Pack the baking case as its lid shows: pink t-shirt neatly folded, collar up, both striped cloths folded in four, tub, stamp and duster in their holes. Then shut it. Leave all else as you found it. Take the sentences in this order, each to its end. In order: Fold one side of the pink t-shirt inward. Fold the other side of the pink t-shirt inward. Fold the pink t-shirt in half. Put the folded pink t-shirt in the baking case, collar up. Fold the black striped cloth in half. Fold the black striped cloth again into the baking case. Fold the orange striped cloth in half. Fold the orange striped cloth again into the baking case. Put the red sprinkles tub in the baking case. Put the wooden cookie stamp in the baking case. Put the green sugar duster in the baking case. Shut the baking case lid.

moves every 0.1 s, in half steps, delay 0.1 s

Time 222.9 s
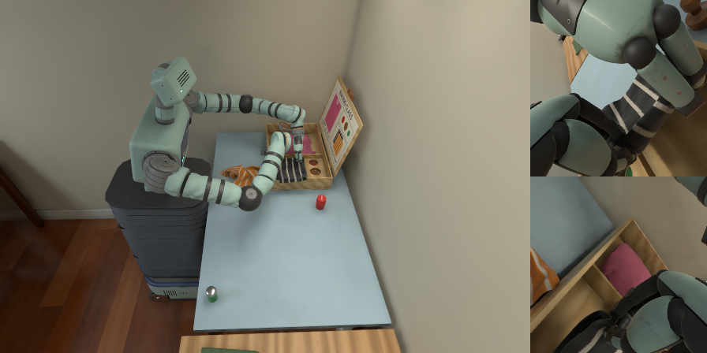C544 R524730518513599499503500600001t512535602i517547604m504549604e489698430 L544729519517598501497500600001t514465603i517452604m504451604e480696584

R497522530 L497522530
R497524528 L497524528
R497524523 L499524524
R497524520 L499526522
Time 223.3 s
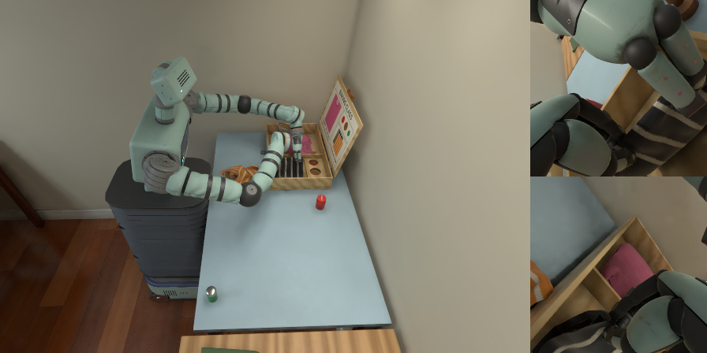C544 R524735525513599499503500600001t512535602i517547604m504549604e488701437 L544735526517598501497500600001t514465603i517452604m504451604e477700588

R498526519 L498526519
R498528516 L498526516
R497528513 L497526513
R497524510 L497526513
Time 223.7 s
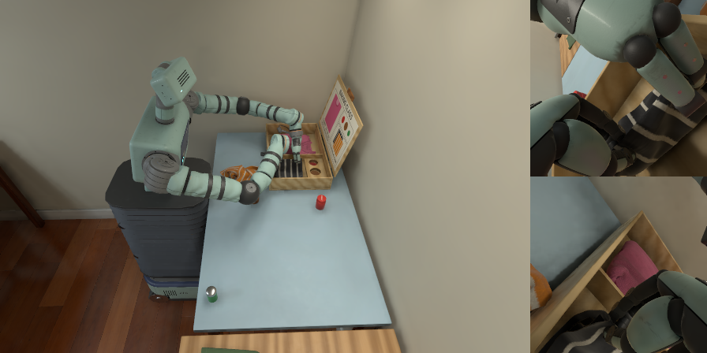C544 R524742530513599499503500600001t512535602i517547604m504549604e487704441 L544742530517598501497500600001t514465603i517452604m504451604e475703589

R497524510 L499524512
R499522512 L497522510
R497520510 L497522510
R498520509 L498520509
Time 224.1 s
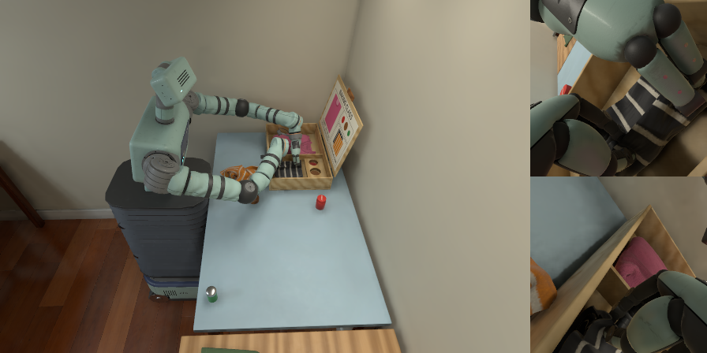C544 R524748533513599499503500600001t512535602i517547604m504549604e485707445 L544748533517598501497500600001t514465603i517452604m504451604e474706589

R497516508 L497516508
R498508503 L496508505
hold
hold
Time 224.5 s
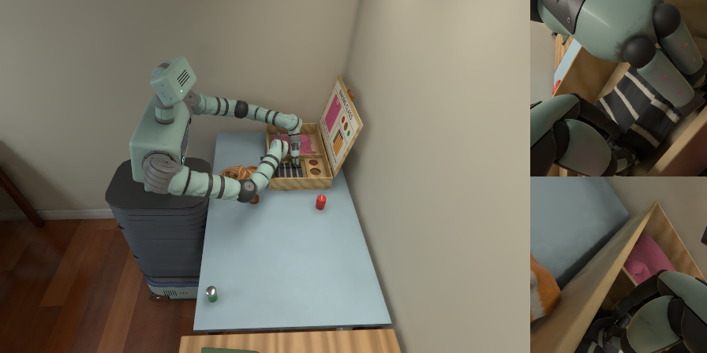C544 R524752535513599499503500600001t512535602i517547604m504549604e484708447 L544752536517598501497500600001t514465603i517452604m504451604e473708590

hold
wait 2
R498496496 L499496494
hold
R498496496
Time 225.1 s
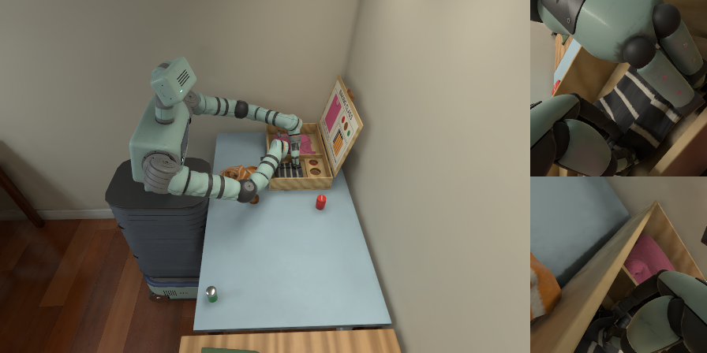C544 R524752534513599499503500600001t512535602i517547604m504549604e484708447 L544752535517598501497500600001t514465603i517452604m504451604e473708589

hold
hold
R497494500 L496494499
R498492503 L496492502
R498492503503500500500 L496492502503500500500
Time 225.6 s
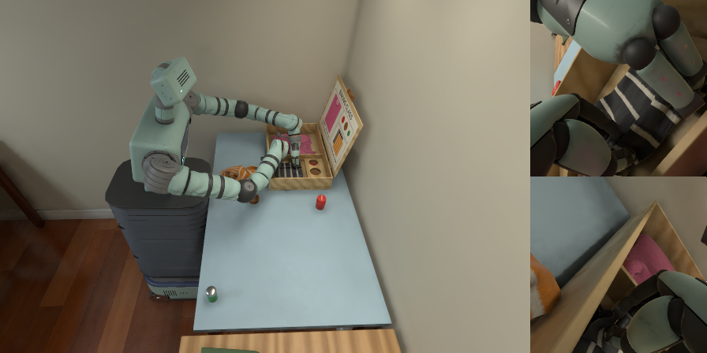C544 R524752534513599499503500600001t512535602i517547604m504549604e484708447 L544752535517598501497500600001t514465603i517452604m504451604e473708589

R496492502504500498500i500493498m500497499 L497492500
R497494500506500499500t502507498i500494498 L498494499506500499500t500493497i500506498m500502499
R498494499507500500500t502506498i500495498m500498499 L498494499507500500500t500502500i501500500m500499500
R497494498508500499500t502503499i500497499m500499500 L498494499507500500500t499508502i501496501m500497501
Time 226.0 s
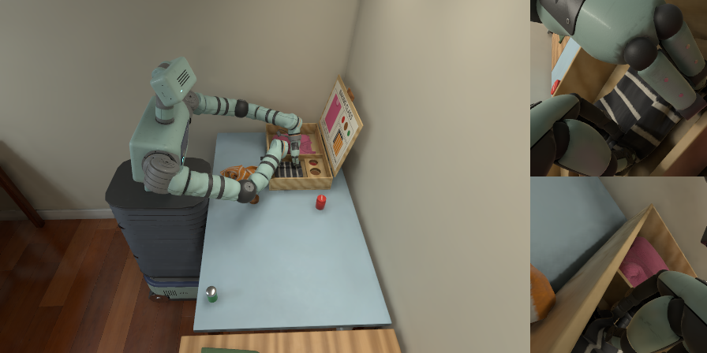C544 R524751535514599503503497600001t512535602i517547604m504549604e484709447 L544751536518598504497497600001t513465603i517452604m504451604e473707590

R497496498508500499500t501496501i500502500m500502501 L498496499508500499500t499510502i501495501m500496501
R498496499507500500500t501489502i500507501m500505501 L496494499508500499500t499511502i500493501m500495501
R498494499508500499500t501488502i500508501m500506501 L496494499508500499500t500506500
R496492499513500500500 L497492500513500500500t500503500i500498500
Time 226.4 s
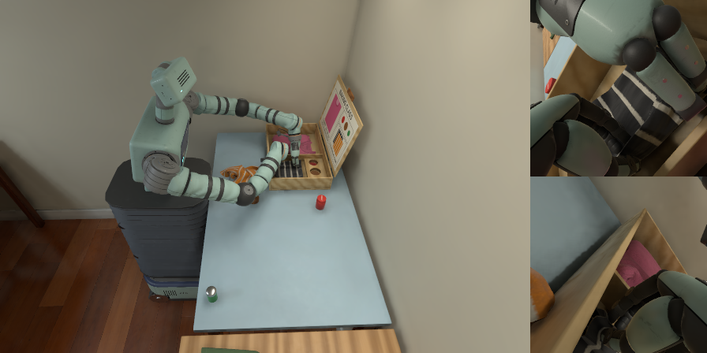C544 R524751536514599509503491600009t512530604i517551605m504552605e484711445 L544751536518598510497491600016t512475605i518446605m504447605e474705590

R496490499516500499500t500496500i500502500m500502500 L498490499516500499500
R498488499517500501500t500499500 L498488499517500501500
R498488499517500501500t500501500m500499500 L497488500517500501500t500499500i500501500
R497490500516500499500 L497488500516500499500
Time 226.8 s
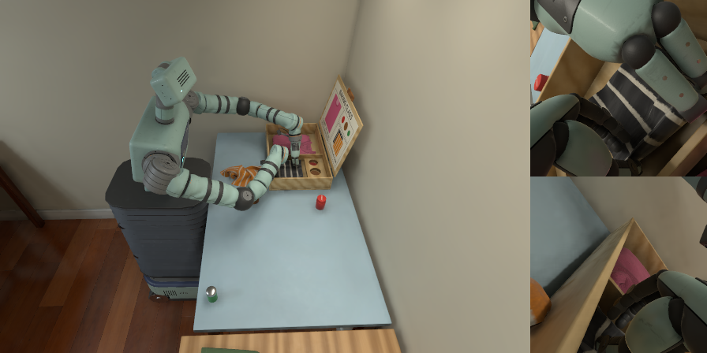C544 R524749536514597520503479598019t513523604i517555605m504555605e482714442 L544749537517596521497479598019t512477605i518445605m504445606e476702588

R497494500516500499500t500502500i500499500m500498500 L499492502516498499500t500498500i500501500m500501500
R498496503513500500500t500504499i500497499 L498494503513500500500t500496499i500502499m500502499
R498498503508500499500t500502500i500499500 L498498503507500500500t500498500i500501500m500502500
R496500505507500500500t500503500i500499500 L499498504507500500500t501496499i500502500m500502499
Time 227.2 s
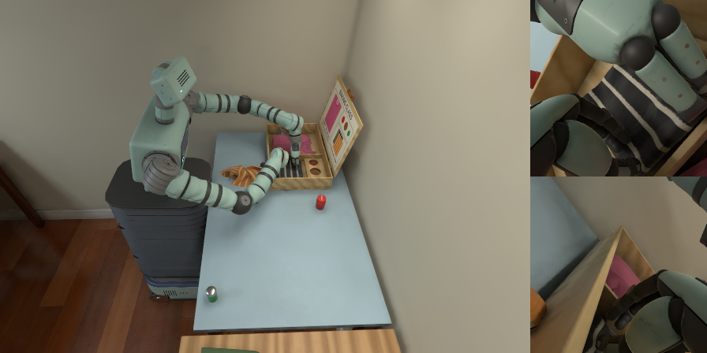C544 R524748537514594530503469595015t513526604i517553605m504553605e480717440 L544748538518593531497469595015t513474604i518447605m504446605e478700587

R498500506507500500500t501506498i500497499m500498499 L498500506507500500500t500500501i500500501m500501500
R499502504t500499500i500501500m500500501 L496502505t500498500i500501500
R498504503t500503499i500498500m500498500 L498504503t500494499i500503499m500503500
R496504505t500506498i500496499m500498499 L498502503t500501500i500501500m500501500
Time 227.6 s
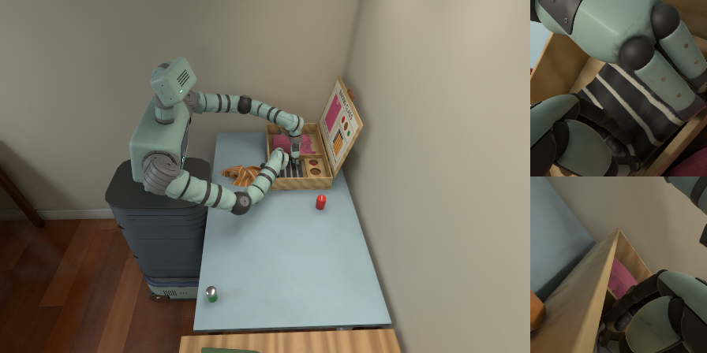C544 R524749539514593534504466594010t513529603i517552604m504551605e479719441 L544749539517592534496466594012t513472604i518447605m504448605e478699587

R496502505m500499499 L498500503m500499500
R498492503498500499500t500496501i500501500m500503501 L499490502498500499500
R497482500496500499500i500504502m500506503 L499480502496500499500i500499500
R497470500494500501500m500507503 L497472500
